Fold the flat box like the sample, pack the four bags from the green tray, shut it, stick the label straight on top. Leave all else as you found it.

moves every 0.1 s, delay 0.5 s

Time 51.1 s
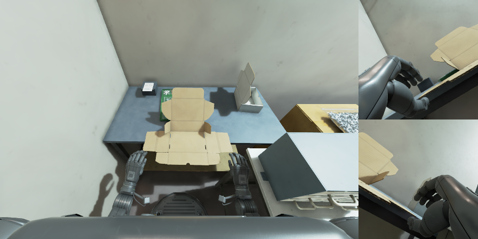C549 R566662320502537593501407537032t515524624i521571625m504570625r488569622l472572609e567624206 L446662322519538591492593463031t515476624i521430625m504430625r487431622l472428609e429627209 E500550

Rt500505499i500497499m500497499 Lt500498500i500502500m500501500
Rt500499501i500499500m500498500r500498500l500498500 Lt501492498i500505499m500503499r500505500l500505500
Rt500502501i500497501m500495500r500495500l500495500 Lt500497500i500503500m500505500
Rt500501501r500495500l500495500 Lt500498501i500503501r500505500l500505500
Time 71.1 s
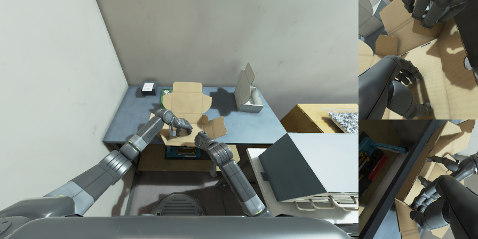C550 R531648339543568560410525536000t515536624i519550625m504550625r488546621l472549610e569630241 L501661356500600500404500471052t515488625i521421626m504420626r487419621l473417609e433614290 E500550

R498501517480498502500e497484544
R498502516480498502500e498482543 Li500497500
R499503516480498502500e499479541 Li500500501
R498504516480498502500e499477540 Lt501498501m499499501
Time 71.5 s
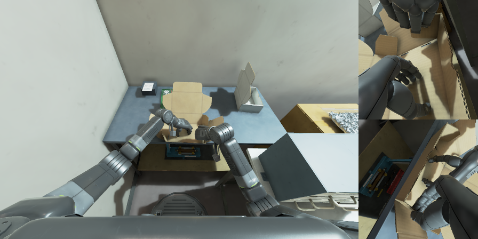C550 R532648344539584539408531525000t514536624i517550624m504550625r488546621l472549610e567628260 L501661356500600500404500471052t515487625i521420626m504419625r487419621l473417609e433614290 E500550

R499504515481499502500e499475537 Li500501500
R499502511488500501500e499483524 Li500501500
hold
hold
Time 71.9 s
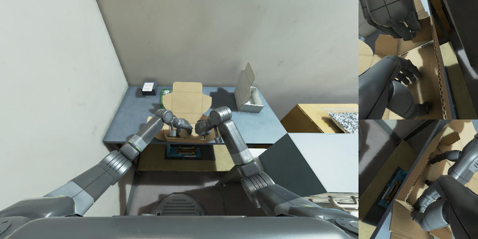C550 R532649349536592515407534512000t514536624i517550624m504550625r488546621l472549610e566621277 L501661356500600500404500471052t516486624i521418625m504420625r487419621l473417609e433614289 E500550

Lt500499500
Lt500501500i500501500m501499501
L496495499500501500500t499500500l500501500
L491475502500503499500
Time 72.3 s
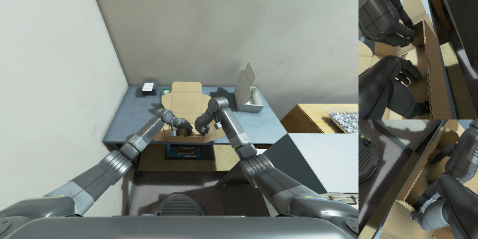C550 R532650351535594499406535504000t514536624i517550624m504549625r488545620l472549610e567614286 L501661356500600500404500471051t516485625i521419625m503419625r487419621l473417609e433614289 E500550

L483458508501504497500t500498500i500501500m500501500r500502500l500502500
L471454512501506495500t500493499i500503500m500503499
L464462513502508494500t500498500i500502500m500504499
L464469514505509493500t500497500i500503500r500502500l500502500
L470480512508510494500t500494499i500505499m500503499r500502500
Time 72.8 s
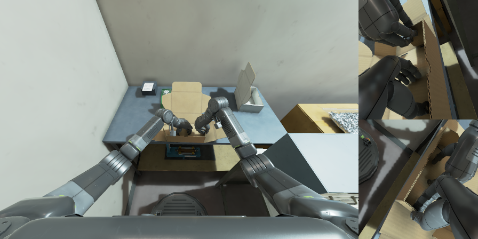C550 R532650352534594499406534505000t514536624i517550624m504549625r488546620l472549610e566614286 L500659356500600500404500472051t515485624i521420625m504418626r487419621l473417609e431613290 E500550

L477491510512510495500t500501500i500501500m500501500
L482498509514511496500m500501500r500502500l499501500
L483501509515511496500
R499501500t500531485i502485492r501497498 L483501509516511496500t500501500i500501500m500501500l500501500
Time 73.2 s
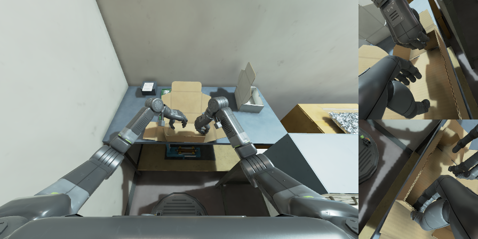C550 R532650351535594499406535504000t514536624i517550624m504549625r488546620l472549610e567614286 L489642361507600502402508481045t515482624i521422625m504422625r487421621l473419609e422608293 E500550

L483502509516511496500i500501500
Ri501487494 L483502509516512496500t500498500l500501500
Ri498492496m501498499r500498499 L484502509516512496500t500493500i500503500m500501500
L487501507512509497500t499500500i500501500
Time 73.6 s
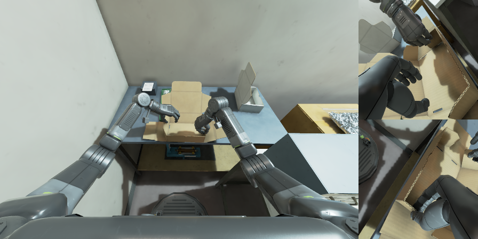C550 R532650351535594499406535505000t514536624i517550624m504549625r488545620l472549610e567614286 L480639366516597518401517499043t515482624i521424625m504423625r487423621l473421609e417608291 E500550

Ri499490495 L493500504506504498500t500502500
Li500499500
Li500499500
hold
